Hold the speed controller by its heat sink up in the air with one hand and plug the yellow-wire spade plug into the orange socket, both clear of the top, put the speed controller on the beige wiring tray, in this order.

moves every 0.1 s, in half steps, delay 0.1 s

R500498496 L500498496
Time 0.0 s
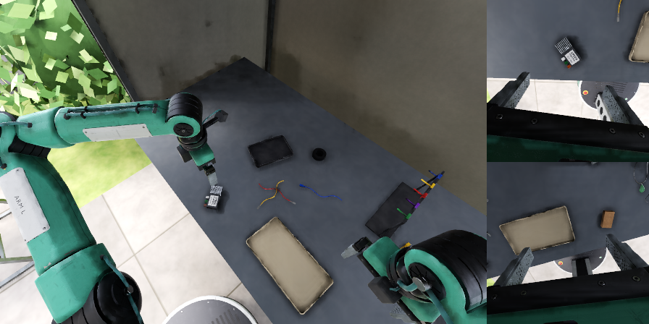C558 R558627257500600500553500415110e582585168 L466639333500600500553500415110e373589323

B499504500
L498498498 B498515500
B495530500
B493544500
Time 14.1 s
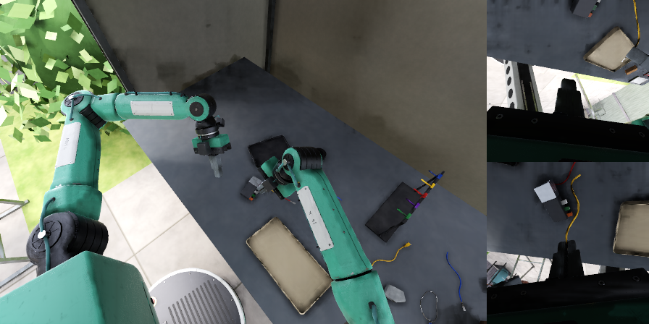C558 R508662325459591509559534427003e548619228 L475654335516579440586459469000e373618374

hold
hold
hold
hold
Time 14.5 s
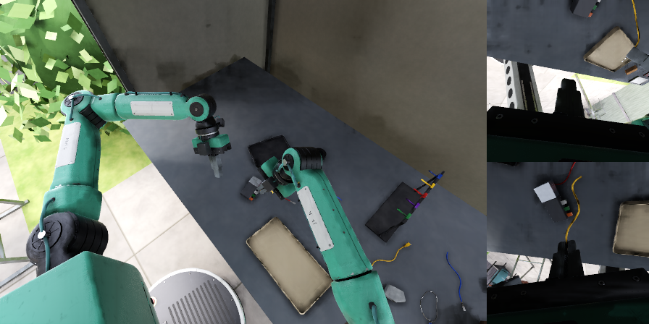C558 R508662325459591509559534427003e548619228 L475654334516579440586459469000e373618374

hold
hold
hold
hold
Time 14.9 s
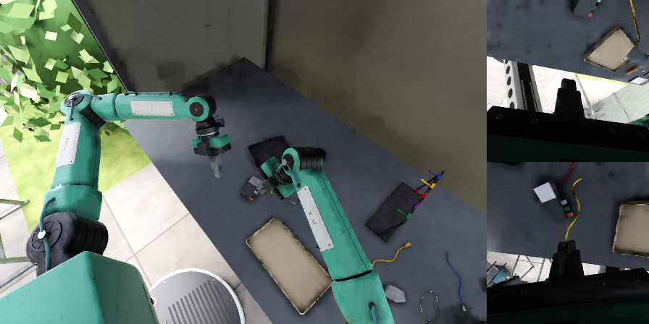C558 R508662325459591509559534427003e548619228 L475654334516579440586459469000e373618374

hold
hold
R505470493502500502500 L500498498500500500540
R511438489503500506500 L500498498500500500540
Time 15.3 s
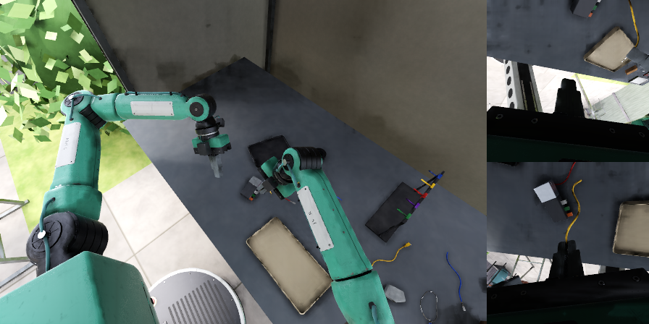C558 R509660325459591510559535427003e548618228 L475654335516578440586459469006e373618374

R515412486510502515500 L500496496500500500540
R517404486515502522500 L502498496500500500537
R524398485519502528500 L516506502500502504500
R530398484522502532500 L531516508501506508500
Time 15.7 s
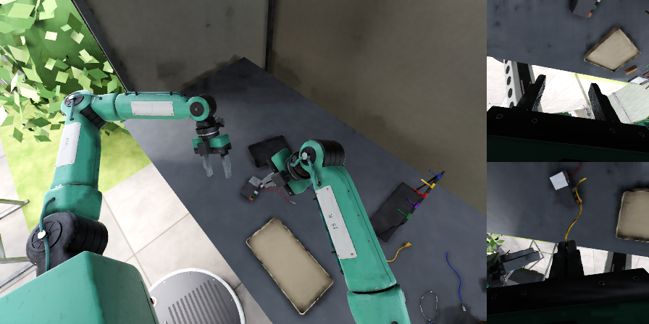C558 R513641322447583519552549430003e552615222 L476655335515579440586459469064e375618374

R540402481522502534500 L544524515502512516500
R548406478522502532500 L552526516501516522500
R556410477522504532500e516508468 L556528518501518526500
R558412475522504532500 L559530519501520528500
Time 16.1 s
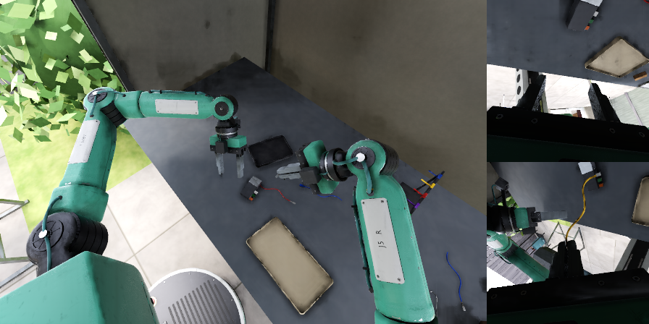C558 R523621319430564532537570439003e556617214 L487661339497579439587473460064e396618377

R560416475522502530500 L557532520501520528500
R560418477521502528500 L555536520501520528500
R554426478519502526500 L550542518501520526500
R548436480517502522500e500508498 L542548517501520526500e614512473
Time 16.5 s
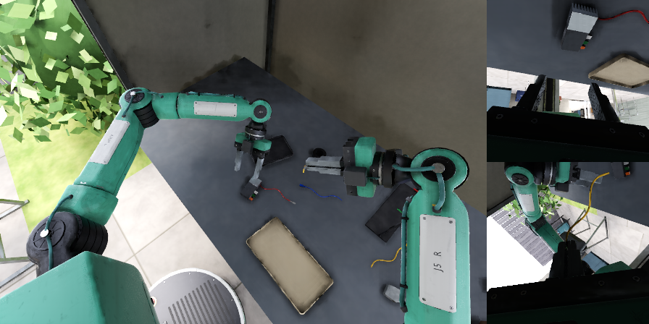C558 R536604314420543541520584450003e558619210 L499669343472576441584490447064e421620375

R540446481512502515500e500494500 L532552512501516522500e594514475
R532456484507502507500e498484504 L521554508502510514500
R517472490e496488504 L506550503503506506500
R501490494500500502500e499494506 L500544500
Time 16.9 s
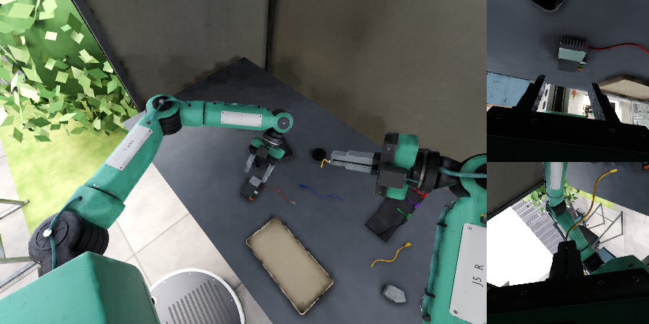C558 R543595311417535544513588455003e558617209 L504680346458572444580500440064e435624371

L500522500
L500506498
R500500496
R500498498
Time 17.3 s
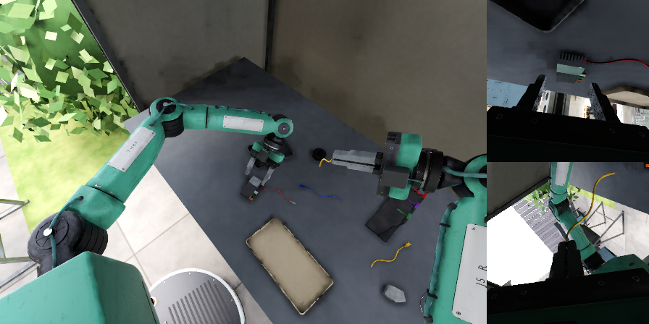C558 R543595311417534544512588455003e558617209 L504684346458572445580500439064e435625371

hold
hold
L498506496
L498512496500498500500
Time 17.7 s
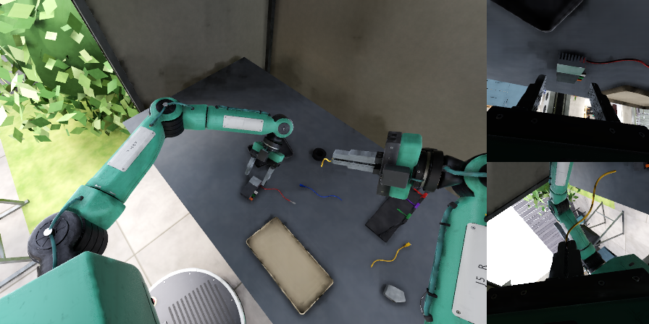C558 R543595312417534544512588455003e558617209 L504684346458572445580500439064e435625371

L498516496
L498518496
L498520496
L500518498
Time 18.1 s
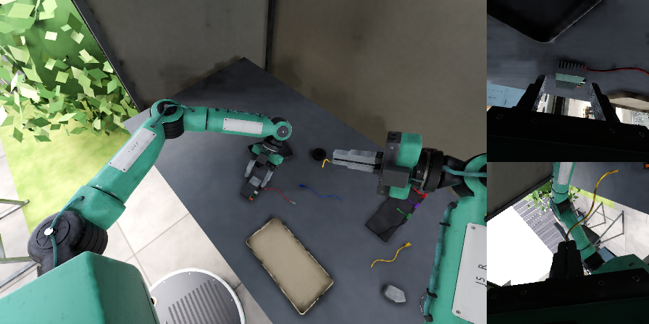C558 R543595312417534544512588455003e558617209 L504688346459572444580500440064e435627371

L500514498
L500510496
hold
hold
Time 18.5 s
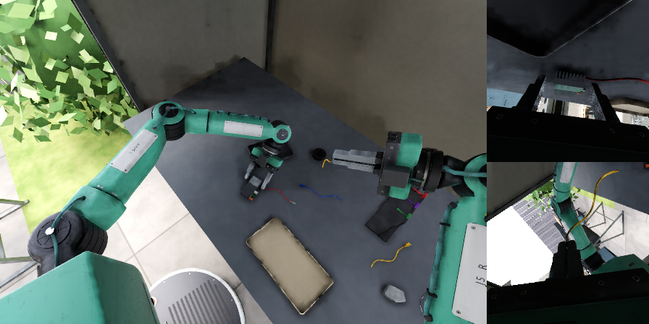C558 R543595312417534544512588455003e558617209 L504691345458572444580500440064e436629371

L500498498500500500460
L498498498500500500460
L498498498500500500460
L500498498500500500460
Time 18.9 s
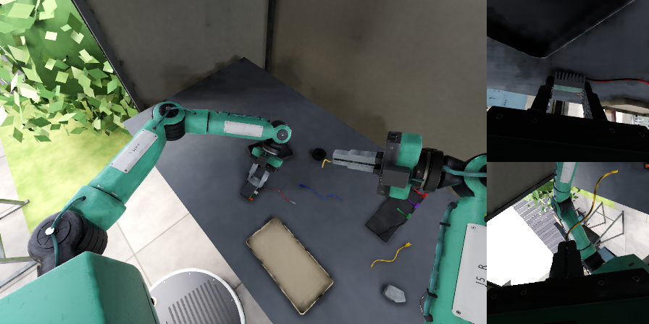C558 R543595312417534544512588455003e558617209 L504691345458572444580500440039e435629371

L500498498
hold
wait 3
L500478498
L500458498502500500500
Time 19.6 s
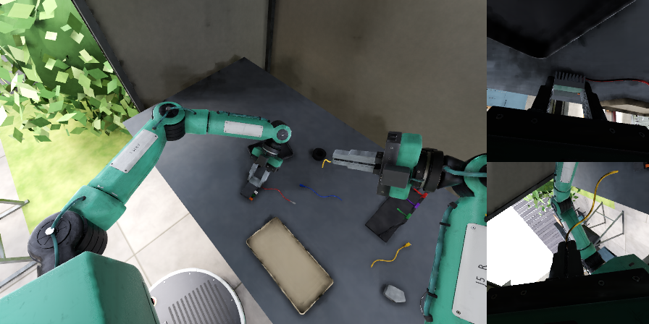C558 R543595312417534544512588455003e558617209 L504690346458572444580500440039e435628371

L498450500512498501500
L498454500525496503500
L498462502533494504500
L500470504534494502500e504458498
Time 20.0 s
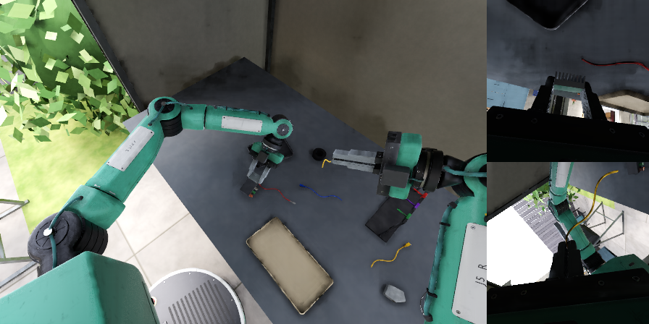C558 R543595312417534544512588455003e558617209 L504681346458578452581508442039e434621371

L498474504534492500500
L496474504536492500500
L494476503536492500500
L494476503536490498500
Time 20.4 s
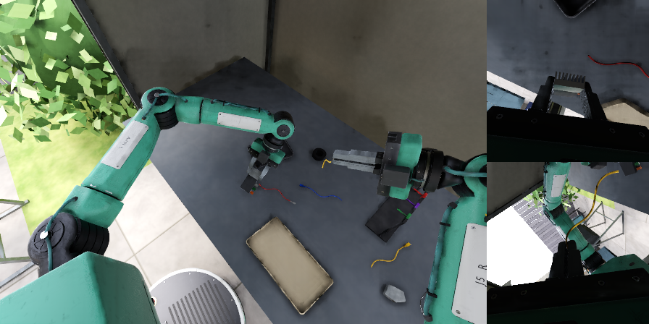C558 R543595312417534544512588455003e558617209 L503677347460587472584523451039e433613371

L492476501536490496500
L488478499536490496500
L486480498534490496500
L484482498534490494500
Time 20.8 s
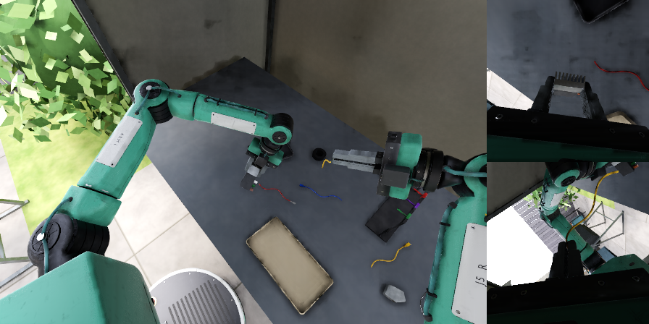C558 R543595312417534544512588455003e558617209 L502672348464593493588532465039e430607371

L481484496533490492500e494468497
L479486494533490492500e494470497
L477488495535490490500
L477490495535490490500
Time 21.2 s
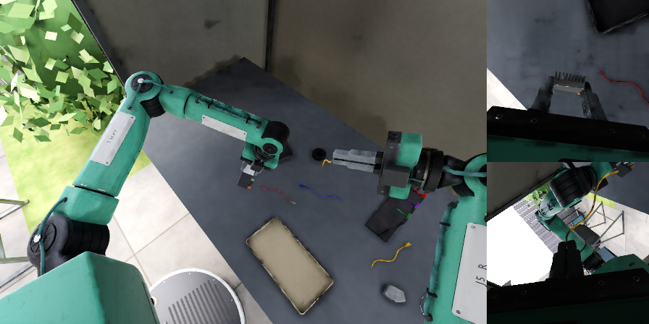C558 R543595312417534544512588455003e558617209 L498669348469594514592533480039e428601371

L477492497533490488500
L479492494533490486500
L477494495533490486500
L477492495531492486500
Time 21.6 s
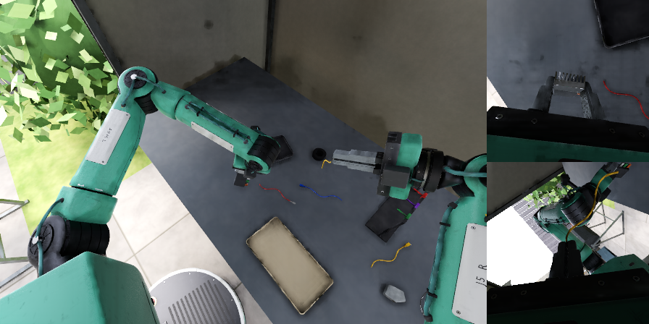C558 R543595312417534544512588455003e558617209 L493668347476591535596527495039e426598371

L479494492530492484500
L479498494530492482500
L479500494530492482500e513490492
L479504494530492480500
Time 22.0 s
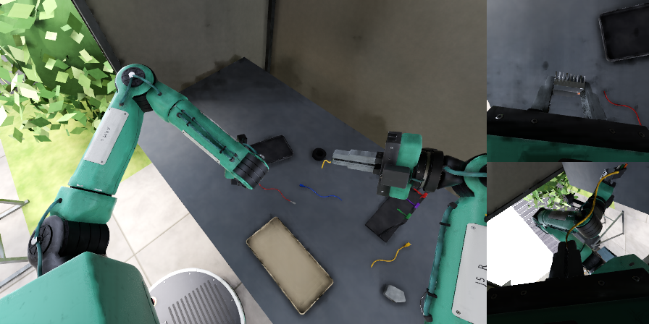C558 R543595312417534544512588455003e558617209 L489668346484583554599515506039e426596370

L481514494528494481500
L483524496524494483500
L492528497515496490500
L496528496
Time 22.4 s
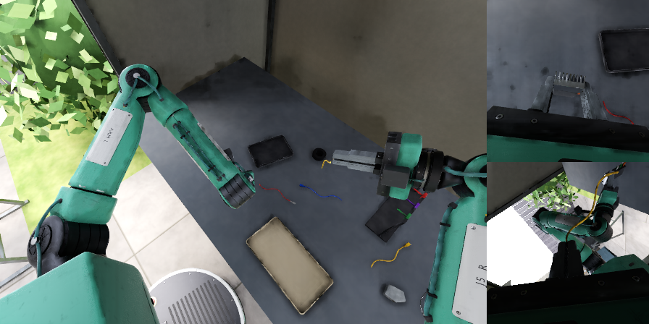C558 R543595312417534544512588455003e558617209 L486672346491573568599501512039e430598370

L498518496502500500500
hold
hold
hold
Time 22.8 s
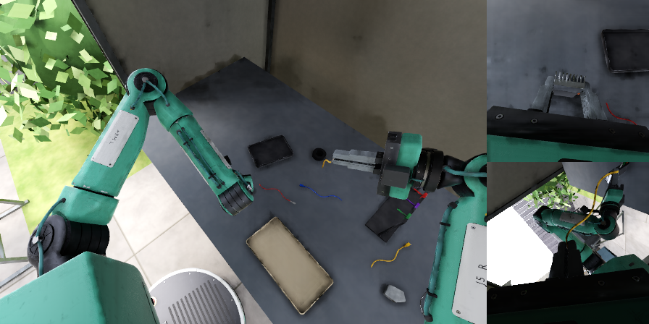C558 R543595312417534544512588455003e558617209 L485675345492572569599500512039e431599370

hold
L500500498
L500504498
L498506498
L498506498
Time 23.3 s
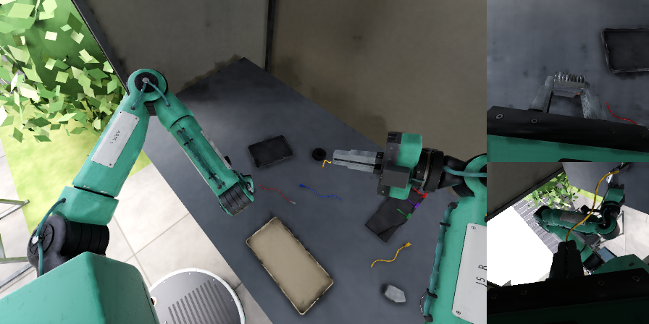C558 R543595312417534544512588455003e558617209 L485676345491572569599500512039e431600370

L500506498
L500504498
L500504498
L500498498
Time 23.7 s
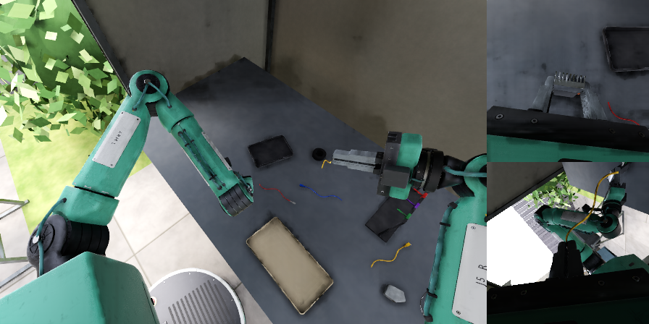C558 R543595311417534544512588455003e558617209 L485677345492572569599500512039e432601370

hold
hold
L498498498
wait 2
L498498498500500500535
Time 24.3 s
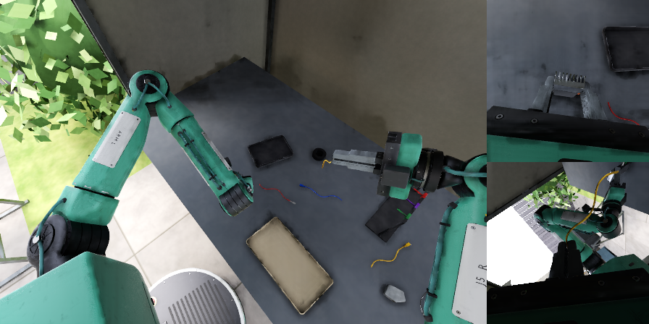C558 R543595312417534544512588455003e558617209 L485677345492572569599500512039e432601370

hold
hold
hold
hold
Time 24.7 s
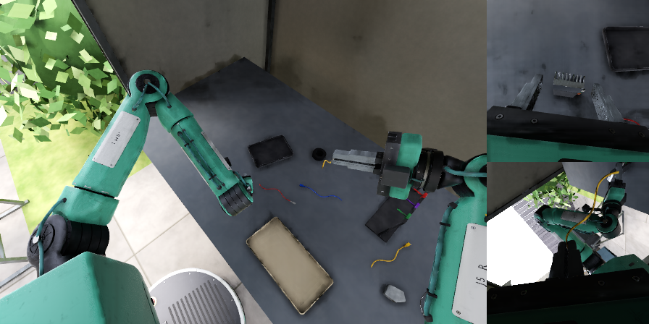C558 R543595312417534544512588455003e558617209 L485677345492572569599500512074e432601370

hold
L500482498498504502500
L500468496495508507500
L500470496487514512500
L500482496482520516500
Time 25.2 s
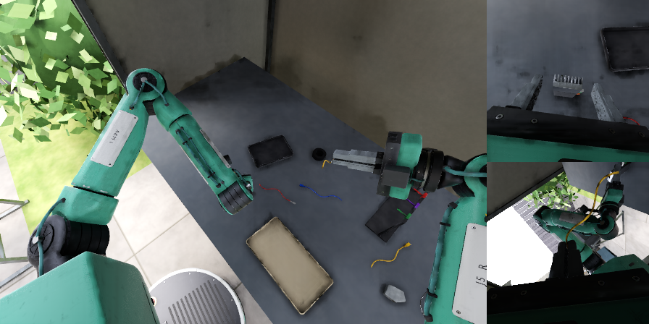C558 R543595312417534544512588455003e558617209 L485673345492574567600504508074e428598370

L500490498480524516500
L500494496478526517500
L500494496478528517500
L500492496480528516500
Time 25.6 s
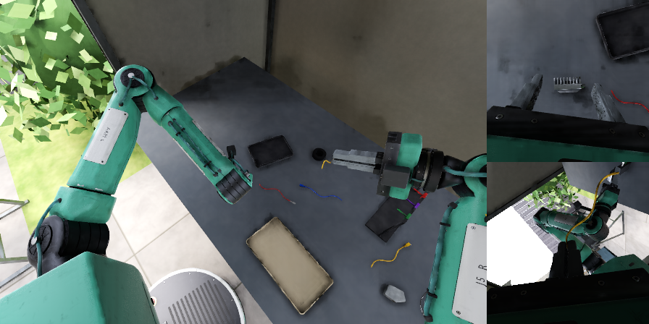C558 R543595312417534544512588455003e558617209 L485672345493582556598516488074e421598372

L498492498480528514500e472494503
L500494498479528512500
L500494498479528512500
L500494498479530512500
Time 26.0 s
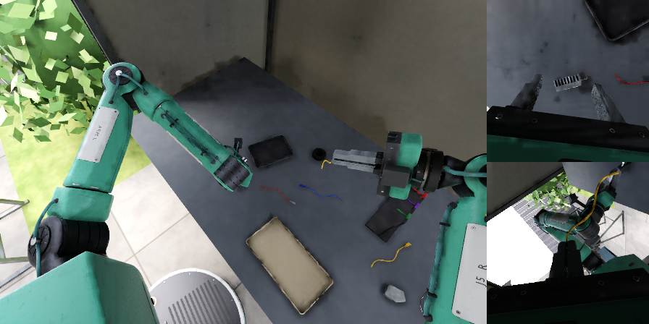C558 R543595312417534544512588455003e558617209 L485671345495589544591522465074e414597373

L500494498481530510500
L498496498481530508500
L498496500481530508500
L498496500481530508500
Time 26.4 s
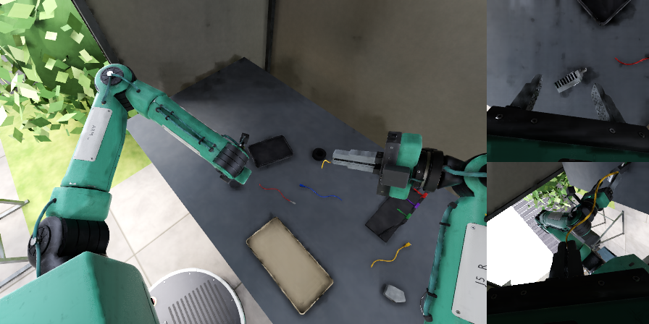C558 R543595312417534544512588455003e558617209 L485670345496595530577522440074e408599375

L500496500481532506500
L500496500480532504500
L500496500480532504500
L498496500480532502500e478508503
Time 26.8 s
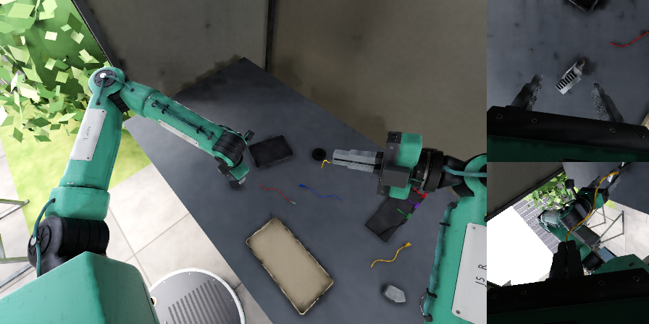C558 R543595312417534544512588455003e558617209 L485669346498599517560514421074e403602375

L498498500480532502500
L500498500482532500500
L500498500482532500500
L498498500482532498500
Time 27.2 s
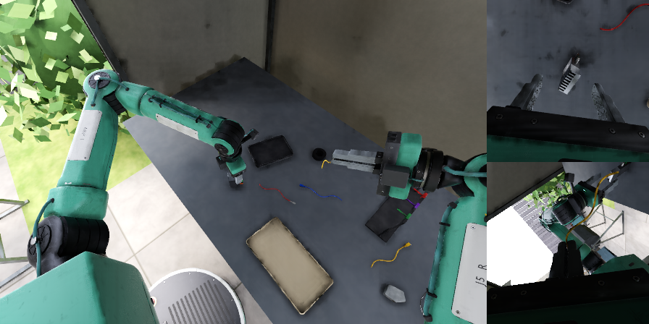C558 R543595312417534544512588455003e558617209 L485670346499600504542504409074e398604376

L498498502481532496500
L498498502481532496500
L500498500481532494500
L500498500483532494500e490508501
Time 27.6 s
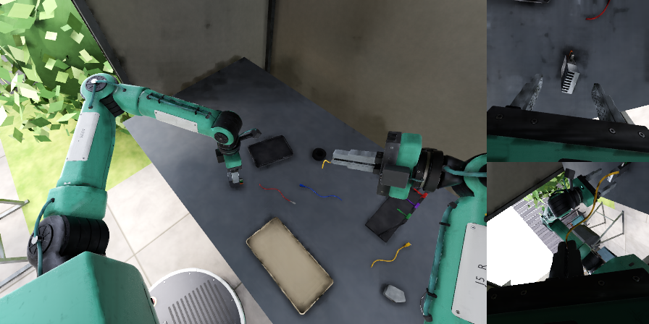C558 R543595312417534544512588455003e558617209 L485670347501600490519490402074e394608376

L500498500483532492500
L500496500481532492500
L498498500481532490500
L498496500483532490500
